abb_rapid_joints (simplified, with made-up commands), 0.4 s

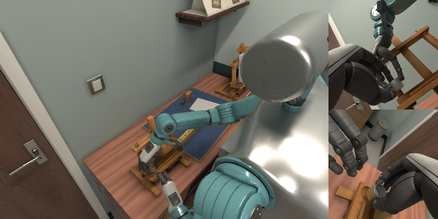R joints 47 -1 -63 80 45 -68 -12, 407 128 962, 0 -5 -100, 26 96 -5, 22, tips 15 28 124, 24 65 126, 6 65 125. L joints -15 39 -50 107 -117 -53 134, 329 141 961, 86 -26 -44, -44 9 -89, 26, tips 15 -26 124, 24 -67 125, 6 -67 126. Torso joints 436. Base. Camera -5 418 1696, 56 -53 -64, -72 -69 -6
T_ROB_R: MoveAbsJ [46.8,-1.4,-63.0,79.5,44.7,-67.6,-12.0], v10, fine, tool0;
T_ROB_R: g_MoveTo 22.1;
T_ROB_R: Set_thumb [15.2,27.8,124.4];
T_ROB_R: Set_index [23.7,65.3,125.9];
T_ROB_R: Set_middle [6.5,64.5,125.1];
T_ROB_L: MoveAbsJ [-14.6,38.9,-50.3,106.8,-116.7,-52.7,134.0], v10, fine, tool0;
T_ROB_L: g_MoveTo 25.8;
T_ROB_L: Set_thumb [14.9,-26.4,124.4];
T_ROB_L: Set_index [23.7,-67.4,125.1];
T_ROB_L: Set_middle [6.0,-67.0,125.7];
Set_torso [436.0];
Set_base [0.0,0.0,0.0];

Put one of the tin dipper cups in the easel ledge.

T_ROB_R: MoveAbsJ [48.4,-1.7,-65.4,77.0,46.7,-63.8,-11.6], v30, fine, tool0;
T_ROB_R: g_MoveTo 7.4;
T_ROB_R: Set_thumb [16.1,36.4,122.5];
T_ROB_R: Set_index [22.9,59.7,124.6];
T_ROB_R: Set_middle [6.4,61.2,124.1];
T_ROB_L: MoveAbsJ [-14.6,38.9,-50.4,106.6,-116.8,-52.7,134.1], v10, fine, tool0;
T_ROB_L: g_MoveTo 25.7;
T_ROB_L: Set_thumb [15.4,-25.7,124.4];
Set_base [0.0,0.1,0.0];
